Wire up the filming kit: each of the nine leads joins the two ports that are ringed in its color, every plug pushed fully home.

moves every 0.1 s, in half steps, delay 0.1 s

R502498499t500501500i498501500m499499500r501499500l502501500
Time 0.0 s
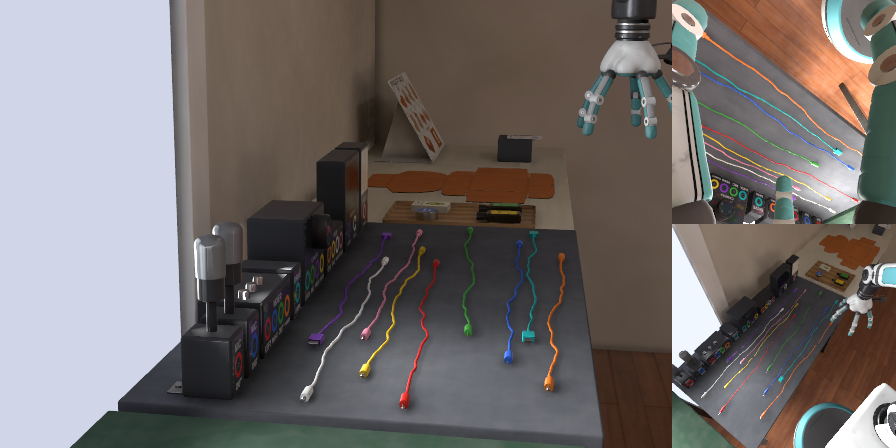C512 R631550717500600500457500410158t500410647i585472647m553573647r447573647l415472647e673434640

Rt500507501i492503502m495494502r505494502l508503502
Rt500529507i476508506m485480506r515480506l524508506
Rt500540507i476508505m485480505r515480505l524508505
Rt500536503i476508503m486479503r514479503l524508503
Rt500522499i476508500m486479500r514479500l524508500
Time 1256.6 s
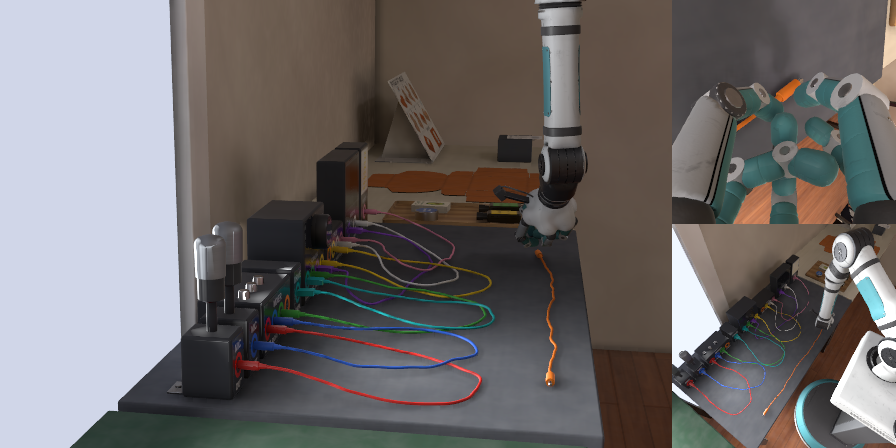C512 R603612753501572570596479520020t500484640i525492646m516522646r507491625l520507593e605465708

Rt500498501r498502505
Rt500492506
Rt500501506r503495490
Rt500517499r507491485
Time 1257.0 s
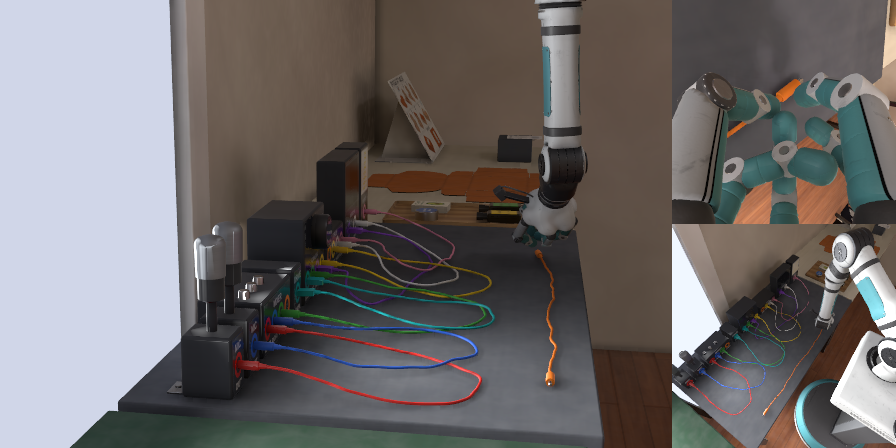C512 R603612753501572570596479520022t500479644i525492646m516522646r505493630l520507593e605465708

Rt500528485r507491485
Rt500533472r505494486
Rt500529468
Rt500524471r500495488
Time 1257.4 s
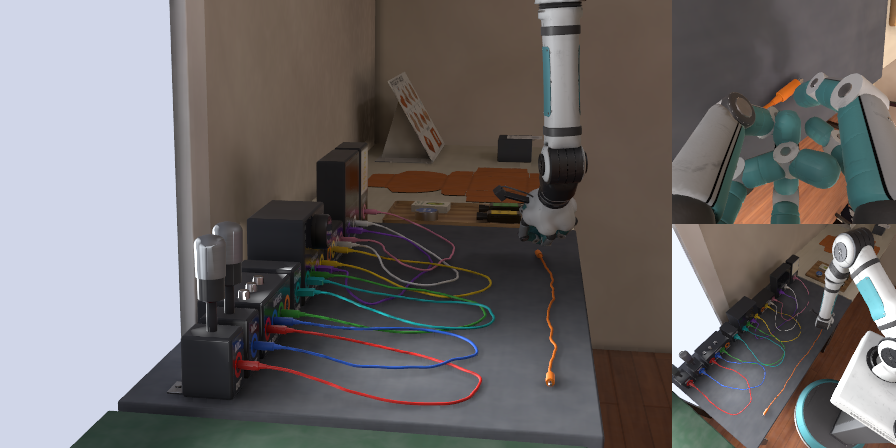C512 R603612753501572570596479520014t500501635i525492646m516522646r513487617l521506590e605465708

Rt500522469r499494488
Rt500520470r499494487
Rt500519473r499494487
Rr499494486
Rr499493486
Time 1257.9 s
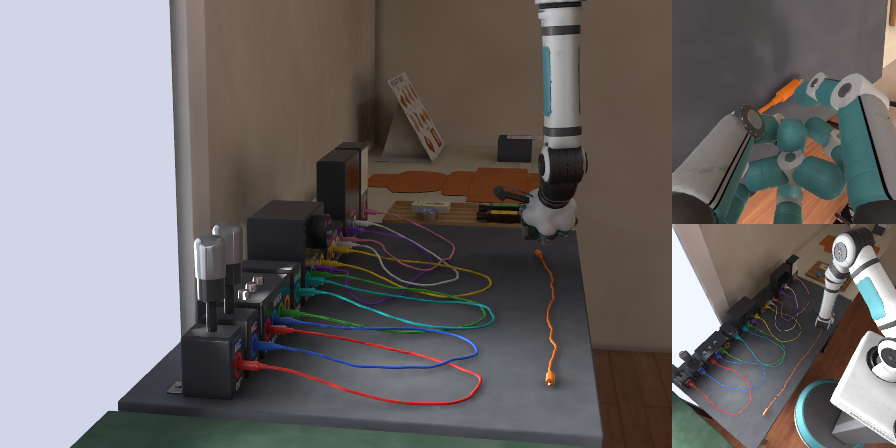C512 R603612753501572570596479520020t500511629i525492646m516522646r513490609l521508585e605465708

Rr499493485
Rt500517472r499493485
R502500502t500517471
R504508511t500517472r499492485
R504516524t500517475r499493486
R506524529500498500500
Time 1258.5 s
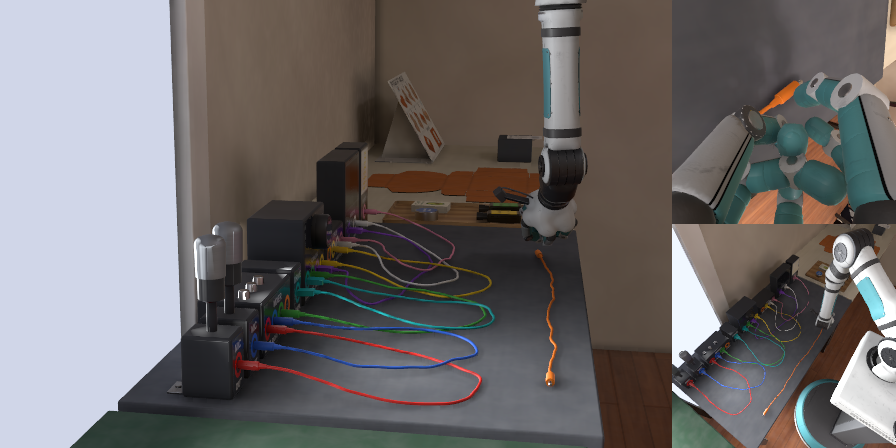C512 R603614756501572570596478520020t500511627i525492646m516522646r513490607l521508583e605467710

R506528529
R506530519
R504526509t500516473
R503524504t500516472
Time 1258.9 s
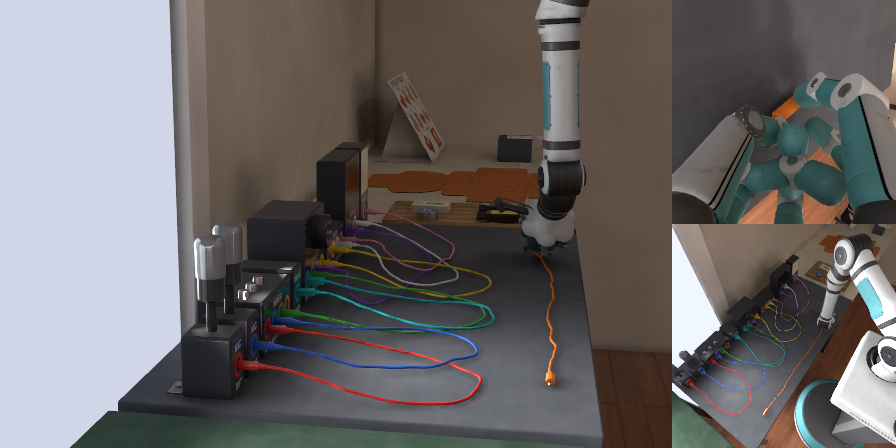C512 R604619760501572570595478521020t500512628i525492646m516522646r513491607l521508583e606472714

R502520500
R502510498t500516475
hold
R500502500
